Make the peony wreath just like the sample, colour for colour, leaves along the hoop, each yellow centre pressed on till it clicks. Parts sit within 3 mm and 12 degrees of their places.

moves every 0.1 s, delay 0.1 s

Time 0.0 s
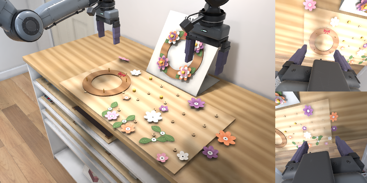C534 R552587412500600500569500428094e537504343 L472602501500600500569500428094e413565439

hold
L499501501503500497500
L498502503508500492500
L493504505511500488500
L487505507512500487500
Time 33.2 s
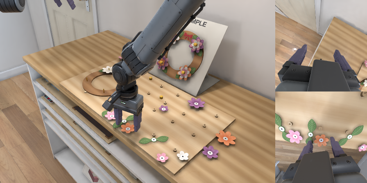C534 R495645410500600500589500454062e537516381 L400598611522589539587500451094e373562508

R501505500
R500502499
hold
R500500500500500500489
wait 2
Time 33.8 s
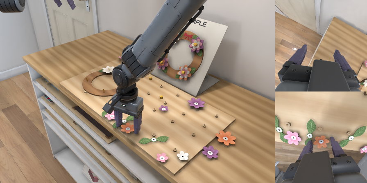C534 R495647410500600500589500454062e536517381 L400598611522589540587500451094e373562508

hold
hold
hold
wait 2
R500493500
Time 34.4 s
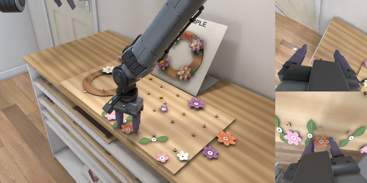C534 R495647410500600500589500454053e536517381 L400598611522589540587500451094e373562508

R499485501
R498477506
R496474515500499500500
R493478529
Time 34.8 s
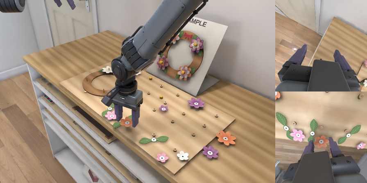C534 R494638413500600500589500455053e540511382 L400598611522589539587500451094e373562508

R489485540500499500500
R487493546500499500500
R487498548500498500500
R487500548
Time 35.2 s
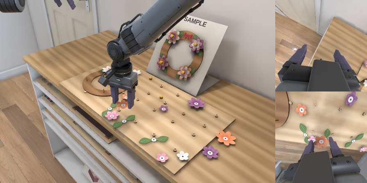C534 R489633433500600500590500457053e538519385 L400598611522589540587500451094e373562508

R487500547500499500500
R488500547499499500500
R488500547499499500500
R487500548500498500500
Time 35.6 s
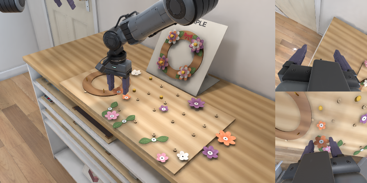C534 R483633454500600500591500458053e529536392 L400598611522589540587500451094e373562507

R487501547
R487500547500499500500e467536532
R487500546499498500500e466533536
R487500547e465530539
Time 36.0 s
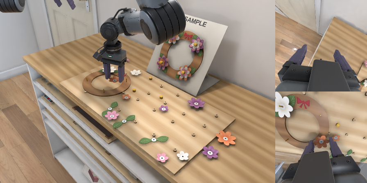C534 R478633475500600500592500460053e514552406 L400598611522589540587500451094e373562507

R486500547500499500500e466525540
R487500547500498500500e469520542
R488501546
R488502543500499500500
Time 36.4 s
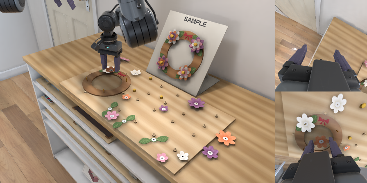C534 R472634496500600500593500462053e501561425 L400598611522589540587500451094e373562507

R490504537500499500500
R493508528500498500500
R496510518
R498509508
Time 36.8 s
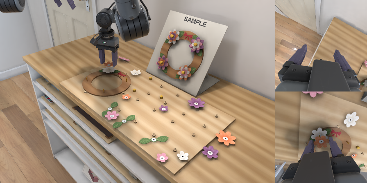C534 R468637509500600499593500464053e499561438 L400598611522589540587500451094e373562507

R499507502
R500504500
R500502500
hold
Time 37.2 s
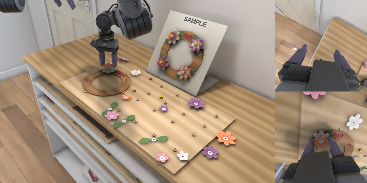C534 R468639510500600500593500464053e501561439 L400598611522589540587500451094e373562508

hold
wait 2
R500501500500499500500
R500503501
R501505501
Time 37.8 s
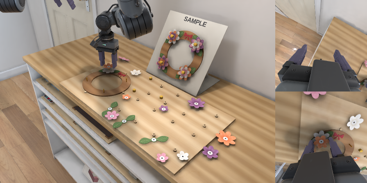C534 R468639510500600500594500465053e501561439 L400598611522589539587500451094e373562508

R501506500
R500506499
R500505500
R500505500500500500507
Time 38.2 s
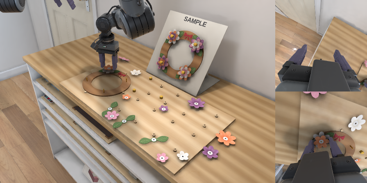C534 R468642510500600500594500465053e503560440 L400598611522589540587500451094e373562508

hold
hold
hold
hold
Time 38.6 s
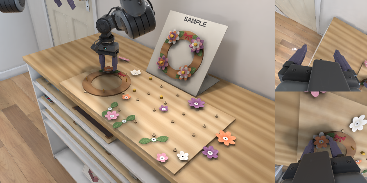C534 R468643510500600500594500465055e503560440 L400598611522589540587500451094e373562508

hold
hold
hold
R500493500
R501486498500500500484
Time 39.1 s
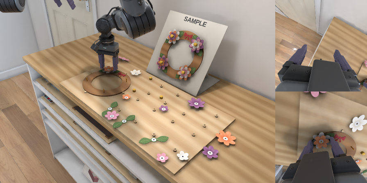C534 R468642510500600500594500465060e502560439 L400598611522589539587500451094e373562508

R508483490500501500500
R516485481500502500500e502500479
R524491471500502500500e511497472
R529496466500502499500e517494466
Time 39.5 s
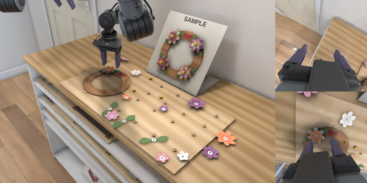C534 R475635502500600500593500463045e503560430 L400598611522589540587500451094e373562508

R531499463500503500500e521490464
R531500463500503500500e524486464
R531500464500503500500e525482465
R531500464500503500500
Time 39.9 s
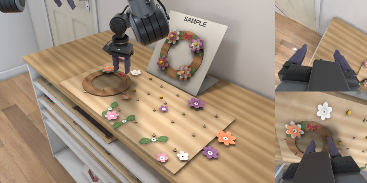C534 R489635485500600500591500459044e514554413 L400598611522589539587500451094e373562508

R531500464500503500500
R531500463500503500500
R531500463500503500500
R531500463500503500500
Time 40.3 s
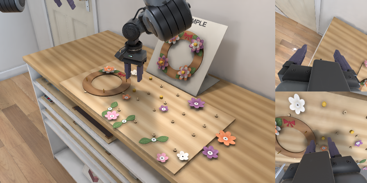C534 R502635469500600500589500455044e525542398 L400598611522589539587500451094e373562508

R531500464500503500500
R531500464500503500500
R531500464500503500500
R531501464500503500500
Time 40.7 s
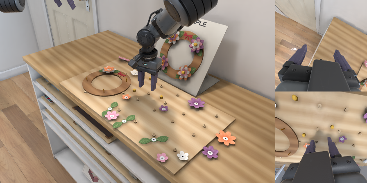C534 R516635453500600500587500450044e533527387 L400598611522589539587500451094e373562508

R528503467500503500500
R525505471500503500500
R518508478
R512510486500502500500
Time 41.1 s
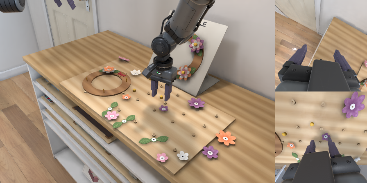C534 R527637440500600500585500447044e538517383 L400598611522589539587500451094e373562508

R506509493
R502506498500501500500
R500503499
R500501500
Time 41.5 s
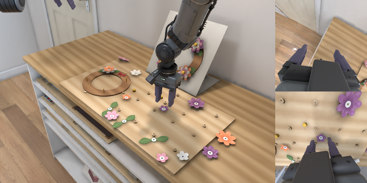C534 R529640438500600500584500445044e537518383 L400598611522589540587500451094e373562508

hold
hold
hold
R500507500
R500514500
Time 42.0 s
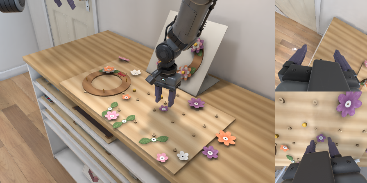C534 R529641438500600500584500445044e536519383 L400598611522589540587500451094e373562508

R500515500
R500512500
R500508500
R500505500
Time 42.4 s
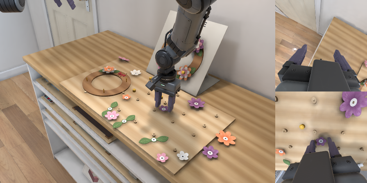C534 R529647438500600500584500445044e534523384 L400598611522589540587500451094e373562508

hold
hold
R500500500500500500488
hold
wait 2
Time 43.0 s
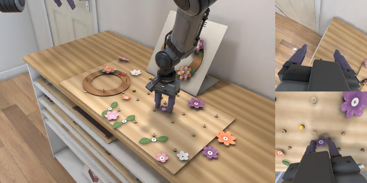C534 R529647438500600500584500446037e533524384 L400598611522589540587500451094e373562508

hold
hold
R500493500
R499484500
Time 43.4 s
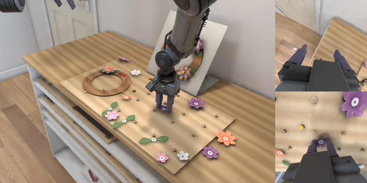C534 R529646438500600500584500445035e534523384 L400598611522589540587500451094e373562508

R496477505500502500500
R490474512500505500500
R481478523500507500500e502502504
R473485532500508500500
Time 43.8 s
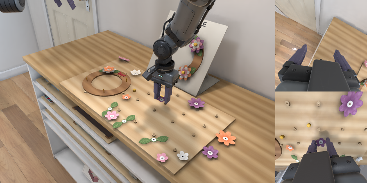C534 R524636444500600500580500440035e536519384 L401598611522589539587500451094e373562508

R468493537500508500500
R467498538500508500500
R468500538500508500500
R468500538500508500500
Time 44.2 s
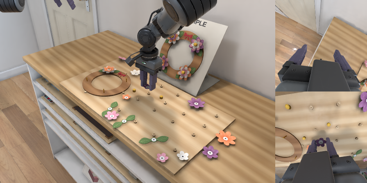C534 R510634460500600500572500430035e528535390 L400598611522589540587500451094e373562507

R467500538500508500500
R467500539500509500500
R467500538500509500500
R468500537500508500500
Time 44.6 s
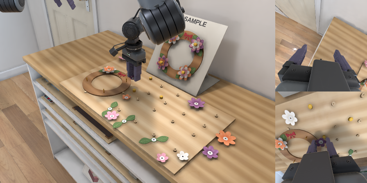C534 R495634478500600500562500421035e514551403 L400598611522589540587500451094e373562507

R468500537500508500500
R467500538500508500500
R467501538500508500500e471517536
R468501537500509500500e476512536
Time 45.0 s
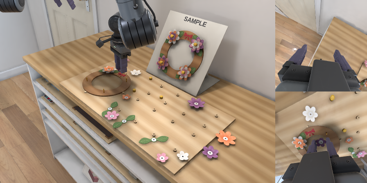C534 R481634494500600500552500414035e500560419 L400598611522589540587500451094e373562507

R472502534500509499500
R475504530500508500500
R482508522500508500500
R488510514501507500500
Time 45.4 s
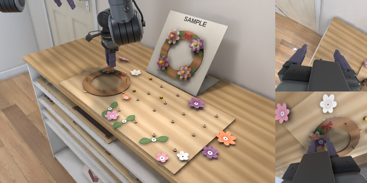C534 R470636508501600500540499408035e494563431 L400598611522589540587500451094e373562507

R494509506501505500500
R499507502500503500500
R500504500500502500500
R500501500
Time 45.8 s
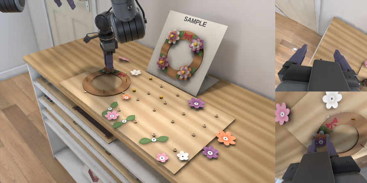C534 R468639509501600500534499406035e496562433 L400598611522589540587500451094e373562507

hold
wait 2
R500501500
R500503500
R500504500
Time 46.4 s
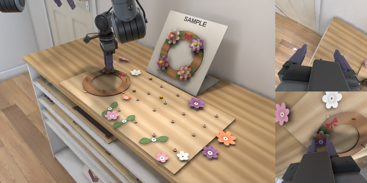C534 R468640509501600500534500406035e496562433 L400598611522589539587500451094e373562508

R500505500
R500505500500501500500
R501505500
R500504500
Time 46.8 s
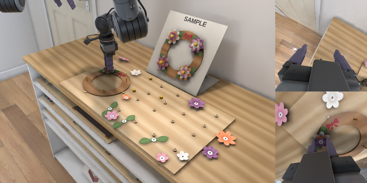C534 R468642509501600500533500406035e498562434 L400598611522589540587500451094e373562508

R500501500500500500507
hold
hold
hold
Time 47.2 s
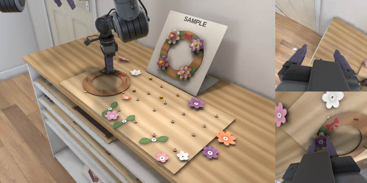C534 R469643509501600500533500406035e498562434 L400598611522589540587500451094e373562508

hold
hold
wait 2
R500493500
R501486498500499500481
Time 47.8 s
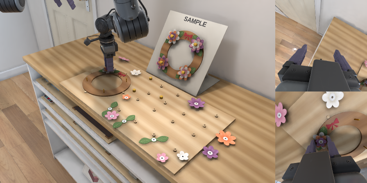C534 R469642509501600500533500406042e497562434 L400598611522589540587500451094e373562508

R508484489500498500500e495501486
R516486480500497500500
R524491471500496500500
R527497465500495500500
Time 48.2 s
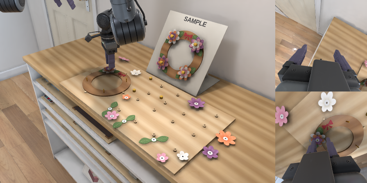C534 R473636503501600501537500407023e496562424 L400598611522589539587500451094e373562508

R529499464499494500500e520491469
R529500465499495500500
R529501465500495500500
R528501463500494500500
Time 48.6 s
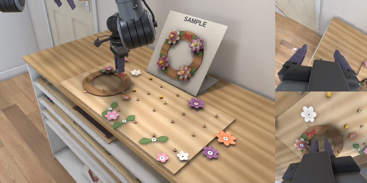C534 R486635487501600500544500410023e507556410 L400598611522589540587500451094e373562508

R527502466500494500500
R523505471500495501500
R518508478500495501500
R512510485500496500500
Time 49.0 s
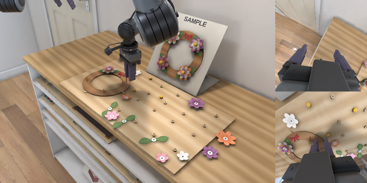C534 R497637473500600500552500415023e518547399 L400598611522589539587500451094e373562508

R505509493500497500500
R501506498
R501503500
hold
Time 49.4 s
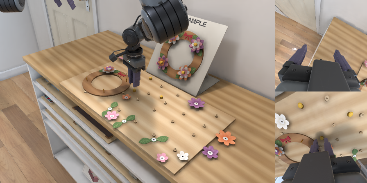C534 R499640470500600500555500417023e519546398 L400598611522589540587500451094e373562507

hold
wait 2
R500507499
R500514498
R499514499
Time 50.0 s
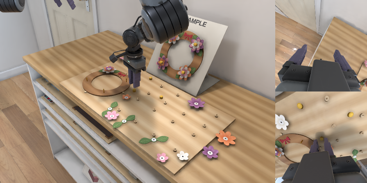C534 R499642470500600500555500417023e519546398 L400598611522589540587500451094e373562507

R500511500
R500508500
R500505500
hold
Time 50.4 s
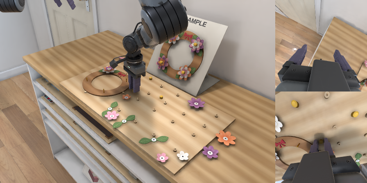C534 R499647470500600500555500417023e519546399 L400598611522589540587500451094e373562507

hold
R500500500500500500487
hold
hold
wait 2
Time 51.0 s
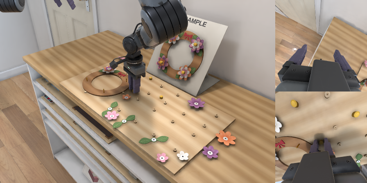C534 R499647470500600500555500417014e519546399 L400598611522589540587500451094e373562507

hold
hold
hold
R500493500e504498500
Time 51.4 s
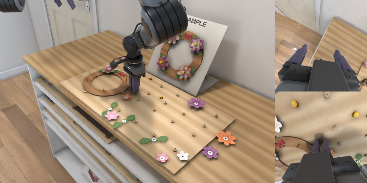C534 R499647470500600500555500417013e519546399 L400598611522589540587500451094e373562507

R499485501
R496477505
R490474512
R481478525
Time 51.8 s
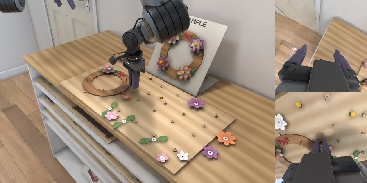C534 R498639471500600501555501417013e518547399 L400598611522589539587500451094e373562508

R473485536
R468493541
R467498542e469523543
R467500542e472518544
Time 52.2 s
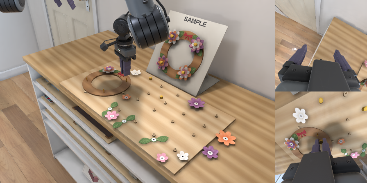C534 R486634487500600500555500416013e505558415 L400598611522589540587500451094e373562507

R468500541e475513542
R471502536
R476504531
R482507523
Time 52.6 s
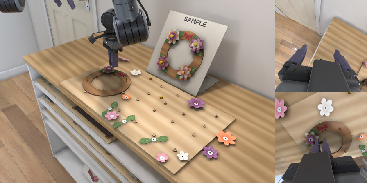C534 R472635504500600500555500417013e496562431 L400598611522589540587500451094e373562508

R489510515
R495510506
R499507501
R500504500
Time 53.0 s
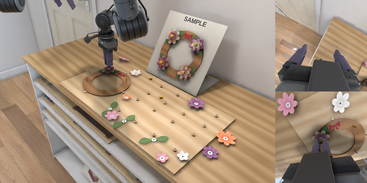C534 R468639510500600500555500417013e498562436 L400598611522589540587500451094e373562508

hold
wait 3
R500500500500500500490
R500502500
R500503500
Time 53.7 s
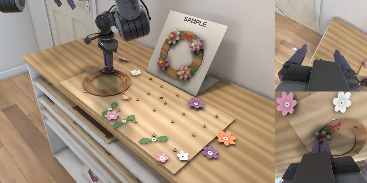C534 R468639510500600500555500417013e499561436 L400598611522589540587500451094e373562508

R501504500
R500505500
R500506500
R500505500
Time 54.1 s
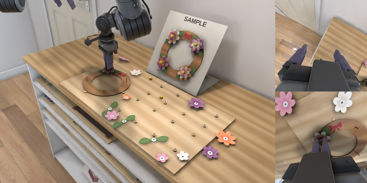C534 R468641510500600500555500416013e500561437 L400598611522589540587500451094e373562508

R500505500
hold
hold
R500502500
R500500500500500500514
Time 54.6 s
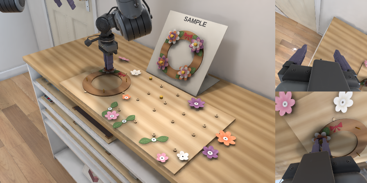C534 R468641510500600500555500416013e500561437 L400598611522589539587500451094e373562507

R500500500500500500508
hold
hold
hold
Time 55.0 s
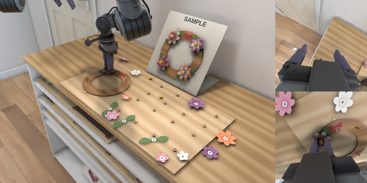C534 R468642510500600500555500416021e500561437 L400598611522589540587500451094e373562508

hold
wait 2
R501493497500499500504
R502487492e497501492
R504487482500499500500
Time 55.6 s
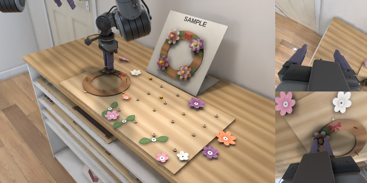C534 R469638508500600500556500417021e499561435 L400598611522589539587500451094e373562508

R508489471
R511494458499499500500
R512497451
R513499449500499500500
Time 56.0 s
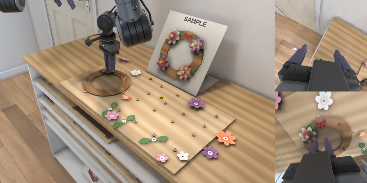C534 R473635491500600500557500418025e502560418 L400598611522589539587500451094e373562508

R514500448500498500500e538476459
R514501448
R513501449500499500500
R512500448500498500500
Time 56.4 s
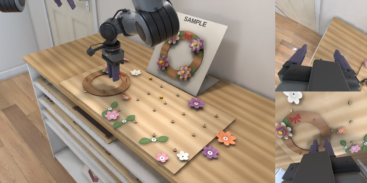C534 R479635468500600500559500419025e519547401 L400598611522589539587500451094e373562508

R513500448
R513500449500499500500
R513500449
R513500449501499500500
